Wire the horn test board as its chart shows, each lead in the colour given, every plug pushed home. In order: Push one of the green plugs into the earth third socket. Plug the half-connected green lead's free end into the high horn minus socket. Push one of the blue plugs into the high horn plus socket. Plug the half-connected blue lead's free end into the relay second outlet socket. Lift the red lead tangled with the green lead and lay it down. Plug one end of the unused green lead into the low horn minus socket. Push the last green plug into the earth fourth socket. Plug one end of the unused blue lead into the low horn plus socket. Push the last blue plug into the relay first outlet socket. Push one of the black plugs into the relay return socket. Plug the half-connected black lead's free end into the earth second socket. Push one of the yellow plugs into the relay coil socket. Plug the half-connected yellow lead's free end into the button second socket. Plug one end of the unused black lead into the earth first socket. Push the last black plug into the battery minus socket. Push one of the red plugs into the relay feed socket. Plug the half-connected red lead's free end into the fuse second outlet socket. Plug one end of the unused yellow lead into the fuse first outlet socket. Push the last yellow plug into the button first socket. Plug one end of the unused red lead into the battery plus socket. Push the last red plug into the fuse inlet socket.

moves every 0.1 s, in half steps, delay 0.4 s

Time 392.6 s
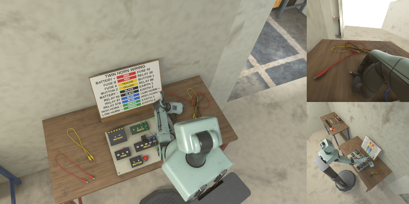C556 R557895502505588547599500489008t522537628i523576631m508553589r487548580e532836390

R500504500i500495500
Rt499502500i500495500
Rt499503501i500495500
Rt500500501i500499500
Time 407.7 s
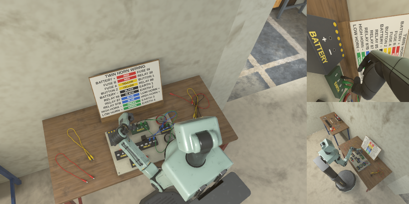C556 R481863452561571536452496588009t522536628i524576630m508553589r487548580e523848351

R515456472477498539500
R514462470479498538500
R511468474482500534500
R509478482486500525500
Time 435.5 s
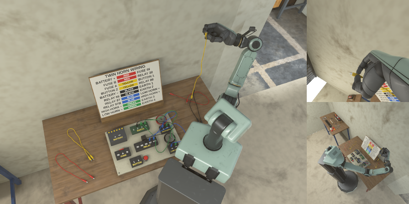C556 R573708487411492455455498589000t523542629i525565631m508554576r487551567e612784437

hold
hold
hold
hold
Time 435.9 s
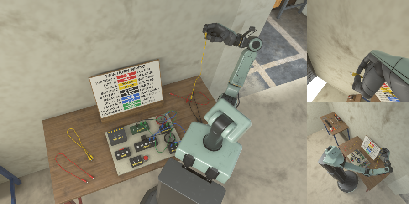C556 R573708487411492455455498589000t523542629i525565631m508554576r487551567e612784437

hold
hold
hold
hold
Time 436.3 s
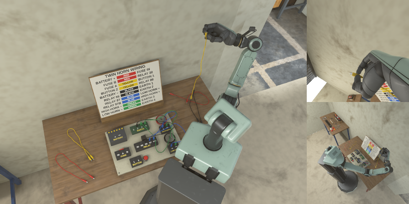C556 R573708487411492455455498589000t523542629i525565631m508554576r487551567e612784437

hold
hold
hold
hold
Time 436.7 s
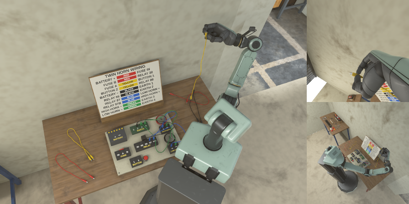C556 R573708487411492455455498589000t523542629i525565631m508554576r487551567e612784437

hold
hold
hold
hold
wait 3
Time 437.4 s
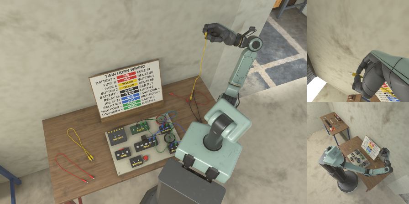C556 R573708487411492455455498589000t523542629i525565631m508554576r487551567e612784437

hold
R496504502
R494512505
R491524509500502500500
R486534512500504500500
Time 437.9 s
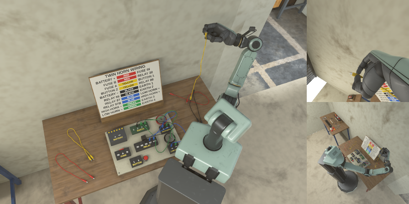C556 R573708487411492455455498589000t523542629i525565631m508554576r487551567e612784437

R483542515498504501500
R482544518498504501500
R482546518500504500500
R481546516500504500500
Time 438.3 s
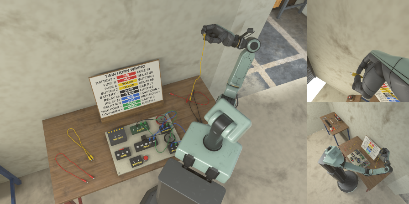C556 R571713489410492456456498590000t523542629i525565631m508554576r487551567e610788436

R481546516498504501500
R481546516498504501500
R482546518499504498500
R482546518499506498500
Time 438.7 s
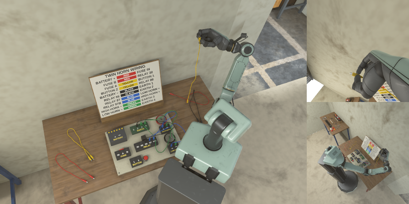C556 R567723493409491459459499591000t523542629i525565631m508554576r487551567e606795435

R481546516
R481546516498504501500
R485544515498504501500
R488542511500504500500
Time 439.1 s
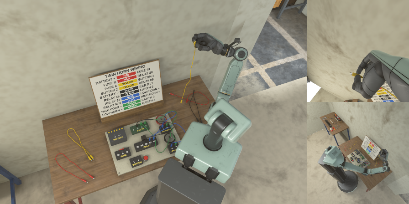C556 R563733497408490462462499593000t523542629i525565631m508554576r487551567e602801432

R489540506500504500500
R494536501500504500500
R497536499502504499500
R496534497502504499500
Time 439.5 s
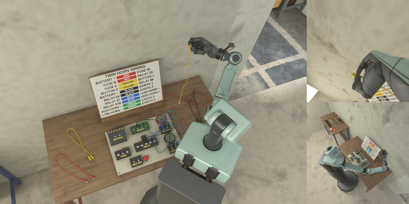C556 R559743500407490465465500594000t523542629i525565631m508554576r487551567e598807430

R495536496
R496536493502502499500
R497538486503502496500
R494538476503502494500
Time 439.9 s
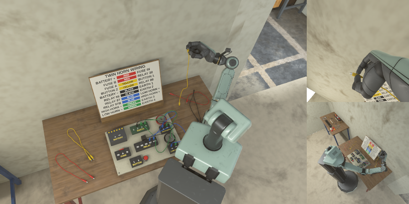C556 R558751500406490468468499595000t523542629i525565631m508554576r487551567e596813426

R494540467505502493500
R493542461507502492500
R489544456506500490500
R485548454505500488500
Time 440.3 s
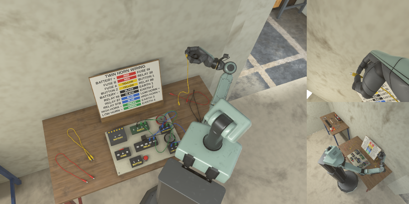C556 R557759497405493469469498595000t523542629i525565631m508554576r487551567e595819421

R480554449507502483500
R476560445508502480500t501505498i501494497
R472562442508502480500
R471566440507502478500t501506497i501494496
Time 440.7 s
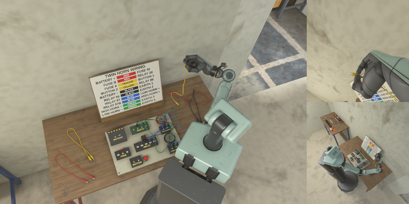C556 R555770488404501470470496595000t523542629i525565631m508554576r487551567e592827413

R469568440507502478500t501508497i501493496
R467568441508502476500t501509496i501492495
R464570444506502472500t502510496i502491495
R463572445503502467500t502511495i502490494
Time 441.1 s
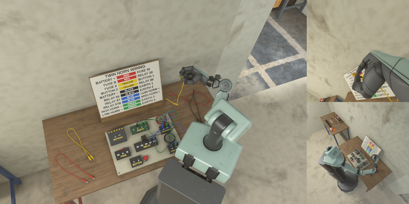C556 R549784476405517474473495596000t523542629i525565631m508554576r487551567e588836401

R459574447501500463500
R455576451501500459500
R453578452500500457500
R453578452500498457500
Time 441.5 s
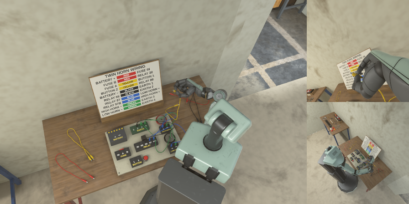C556 R542801463410538477474497597000t523542629i525565631m508554576r487551567e581843388

R453576452500498457500
R454574454502498456500
R456568458505494457500
R457560461507492458500
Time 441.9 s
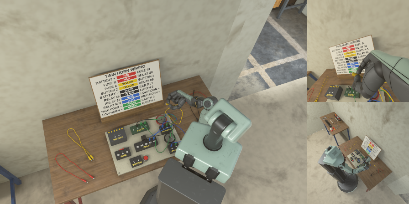C556 R532819452426564478474504597000t523542629i525565631m508554576r487551567e573847378

R461550468510492459500
R464542474514490461500
R466536477517490464500
R467534479517490464500t501509496i502492495
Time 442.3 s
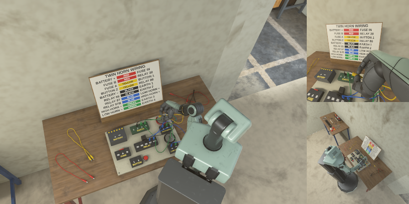C556 R523835443451585478473509596000t523542629i525565631m508554576r487551567e566849368

R467532479518492466500t500505497i501495497
R468532481519492468500
R469532480519492468500
R469532480518492466500t501505498
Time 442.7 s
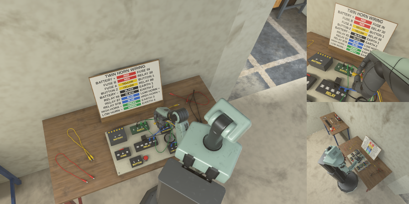C556 R517845438479597486468507595000t523542629i525565631m508554576r487551567e564850362

R468532478519492468500t501506497
R467532479519494468500t501507497i501494497
R467534479519494468500t501508496i502493496
R466536477521494467500t501509496
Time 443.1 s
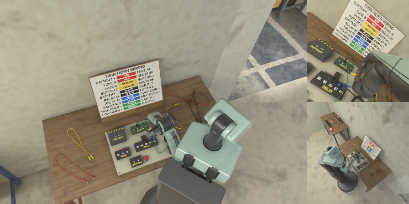C556 R511852434505600500464502593000t523542629i525565631m508554576r487551567e564850357

R463538476523494466500t501510496i501491495
R463540476525494465500t501511495i501490494
R466542477521494467500
R472542481517496473500
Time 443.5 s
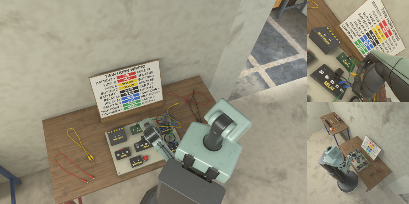C556 R505859429530594516459497591000t523542629i526565631m508554576r487551567e564850354

R483540489511496483500
R492538493505498493500
R496532497502500499500t501510495i502491495
R500526500500500500500t501507496i501494496
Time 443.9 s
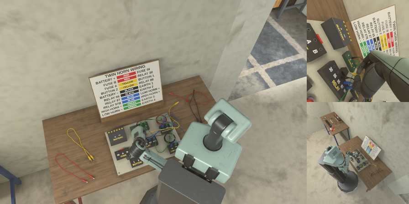C556 R498868425551580533454493589000t523542629i525565631m508554576r487551567e562850354

R500520500t501505497i501495497
R500512500
hold
hold
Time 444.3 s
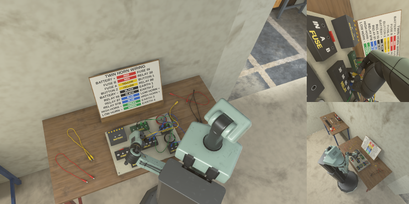C556 R497875425554577535453492588000t523542629i525565631m508554576r487551567e563850354

R502508504503500492500
R501514506503500485500
R501512506
R501508506501500497500
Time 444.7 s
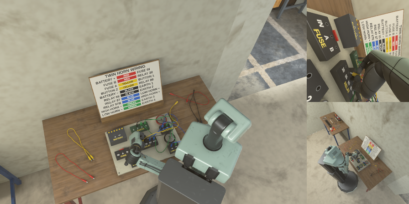C556 R497876425554577535453492588000t523542629i525565631m508554576r487551567e563850354

R503508505
R505506504
R504504503
R502504504
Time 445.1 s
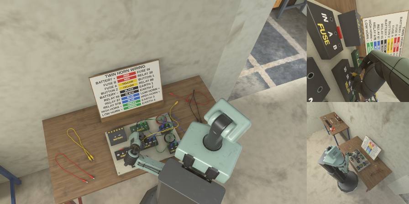C556 R497879426559572536453494588000t523542629i525565631m508554576r487551567e562850354

hold
R500500500501500497500
R496500497502500495500
R491500496503500494500
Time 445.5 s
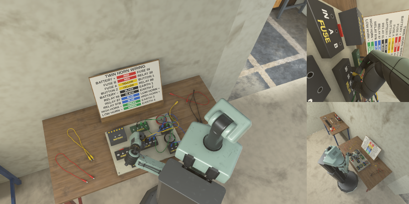C556 R498880427559572536453494588000t523542629i525565631m508554576r487551567e562850354

R489500492504500491500
R489500492506500490500t501507497
R490502494504500491500i501494497
R490502494504500491500t501508497i501493496
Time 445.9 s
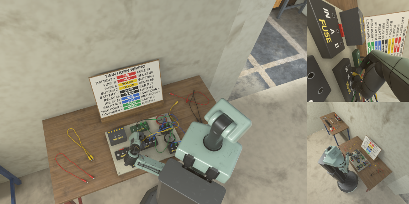C556 R497880426561570537453494588000t523542629i525565631m508554576r487551567e561850354

R490502494504500491500t502509496i502492495
R492504493504502491500t502510495i502491494
R494504497i502490494
Rt502510495
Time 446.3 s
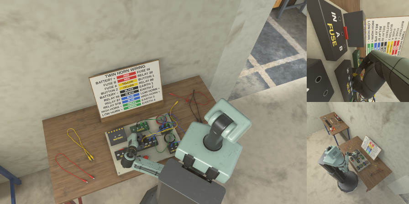C556 R496879425566564540452494588000t522542629i525565631m508554576r487551567e558850355

R499500498
hold
Rt502509496i502491495
Rt502508496i502492495
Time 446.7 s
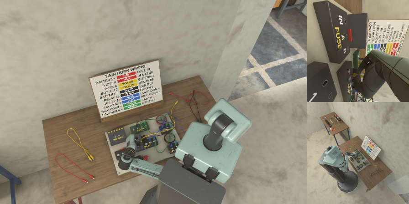C556 R495879424569560541453494588000t522542629i525565631m508554576r487551567e555850355

Rt502512495i502489493
R500502500t502515493i503486491
R503504501i503486491
R503508501t502513494i503487492
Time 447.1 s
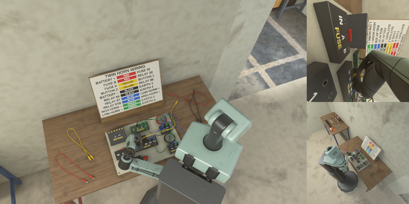C556 R495879424568560541453494588000t523542629i525565631m508554576r487551567e555850355

R502510499t502515492i503485490
R501512497t503517491i504483489
R500512496t504519490i504481487
R503512496t505521488i505479485
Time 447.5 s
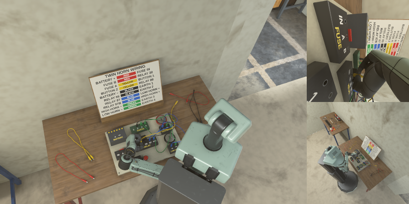C556 R495880424568561541453494588000t522543629i525566632m508554576r487551567e556850355

R504514498t505523486i505477482
R504514500
R502516499
R499518498t504522486i505477483
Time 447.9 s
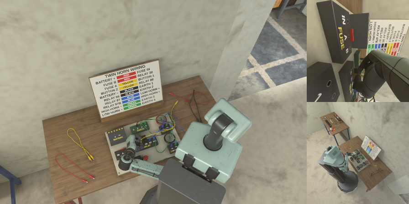C556 R495881424568561541453494588000t522543629i525566632m508554576r487551567e556850355

R499518498
R500516496499498498500
hold
R502514499
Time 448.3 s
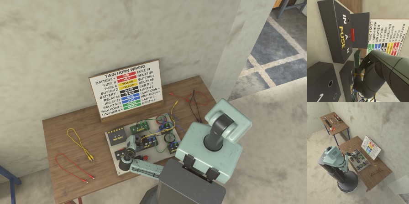C556 R495882424568561541453493588000t520544628i525566632m508554576r487551567e556850355

hold
hold
R502506499
R500500500
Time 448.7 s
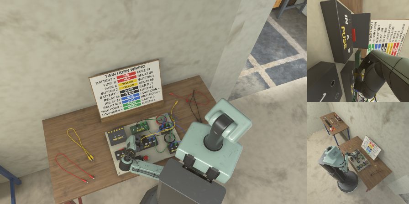C556 R495882424568561541453493588000t519545627i524567632m508554576r487551567e556850355

R500496500
hold
R500496500
hold
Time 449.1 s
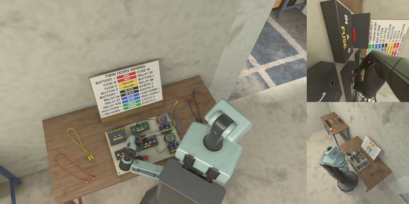C556 R495882424568561541453494588000t519544628i525567632m508554576r487551567e556850355

hold
R499500498t504517491i504481488
R499504498t501506497i501493496
Rt500499500i500501500
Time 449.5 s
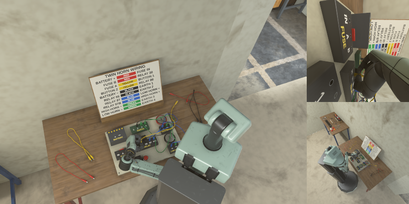C556 R495881424568560541452494588000t520544628i525567632m508554576r487551567e556850355

hold
Rt500499500i500501500
Rt500498500i500501500
R499498498t501496500i500503500
R496492497t501493500i499509499m500499504r500499504
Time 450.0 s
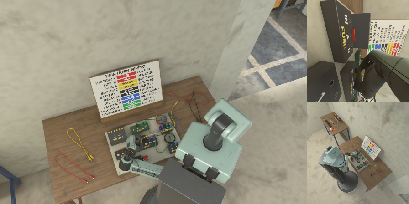C556 R495882424568560541452494588000t520544628i524567632m508554576r487551567e556850355

R488478495497500504500t501493500i499509498m500498508r500499506
R482464491497500506500t501496501i499505499m500498509r500499506
R481448490495500512500t501500501m500500507r500499507
R481442490492500515500i500499500m500500505r500499506
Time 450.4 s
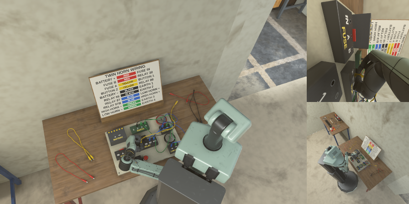C556 R495882424568560541452494588002t520541628i524570632m508554576r487551567e556850355

R486452491493500513500m500500504r500499505
R491468496495500507500
R495484498497500504500
hold
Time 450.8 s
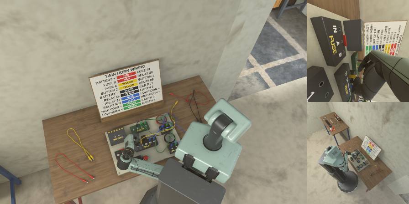C556 R491873422564566539452494588010t522536629i523577631m508552586r487549576e553849356

hold
R511492499
R522484500500502500500
R539480509497508504500
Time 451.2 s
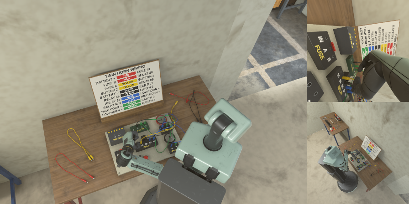C556 R489867421560571537453494588008t522537629i523577631m508552589r487549580e552849356

R554478522497514506500
R568480539495524512500
R576486555493534517500
R579492570494542519500
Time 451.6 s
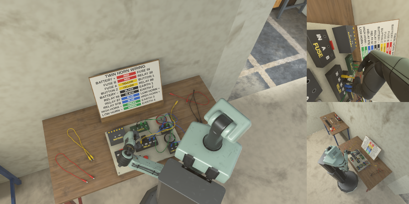C556 R492865421560571536454494588008t522537629i523577631m508552589r487549580e554849356

R578496577495544521500
R576498578498544522500
R576500578500546522500
R571500576503548523500
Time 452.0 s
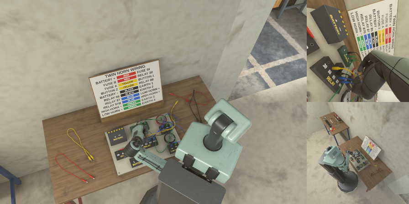C556 R507862430558579520474495596008t522537629i523576631m508552589r487549580e556850358

R565500572504548525500
R556500568508548525500
R549500565510548524500
R546500562512550523500
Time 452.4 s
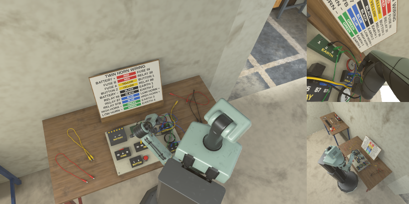C556 R523862446547589499509496600008t522537629i523576631m508552589r487549580e554849365

R543500561514550522500
R543500561516550521500
R540500560518550518500
R542500559520550517500
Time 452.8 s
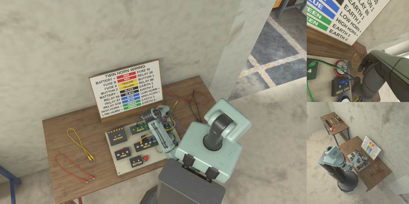C556 R534862460526596490545497589008t522537629i523576631m508552589r487549580e552847375

R539502558522550516500
R537506558523550513500
R535512554524550512500
R528524551527550509500
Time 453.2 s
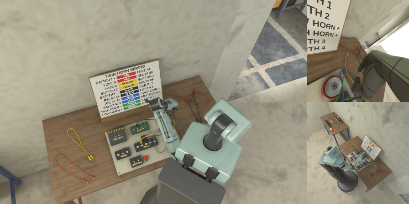C556 R543862474508600495576497565008t522537629i523576631m508552589r487549580e552844385

R522534547526550507500
R516542544527550504500
R515548542528552501500
R514550540527550500500
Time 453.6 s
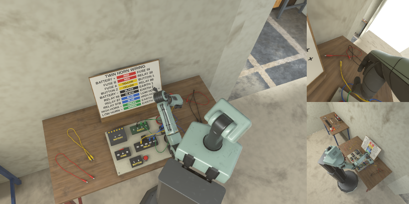C556 R550865487498599511595499531008t522537629i523576631m508552589r487549580e552841393

R512548541526548498500
R511546535523542497500
R508544528518534495500
R507538517512524496500
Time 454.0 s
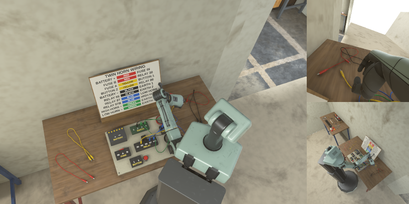C556 R554874498504595531600499492008t522537629i523576631m508552589r487549580e550837400

R503530510508512498500
R502522504
R500514500500502500500
hold
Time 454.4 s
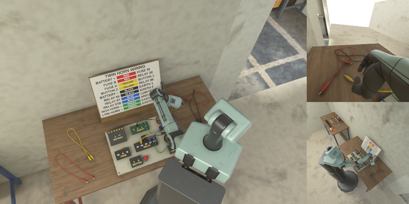C556 R557884505517589542593499464008t522537629i523576631m508552589r487549580e546831409

hold
hold
hold
R502504504
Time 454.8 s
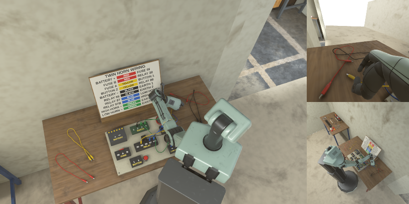C556 R557889506520588543592499460008t522537629i523576631m508552589r487549580e546830410

R505510509500502500500
R506518515501504502500
R506522515501504502500
R506522511500504500500
